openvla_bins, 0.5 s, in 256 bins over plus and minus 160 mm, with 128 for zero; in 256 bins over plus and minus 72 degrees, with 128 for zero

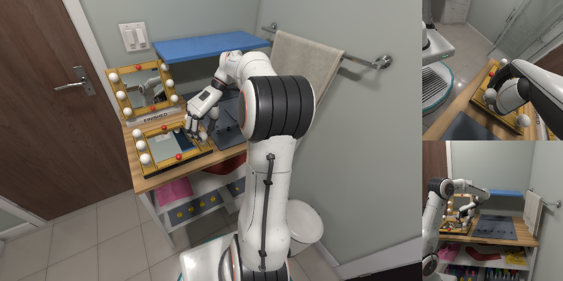R -33 -25 719, -3 76 65, -83 34 -44, 29, tips 22 42 176, 34 92 177, 9 92 178, -14 61 79, -31 59 72. Base. Head -20 45. Camera 584, 0 -71 -71

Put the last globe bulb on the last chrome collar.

128 130 130 128 134 133 27 128 128 128 128 128 128 128 128 128 128 128 128 128 128 128 128 128 128 128 128
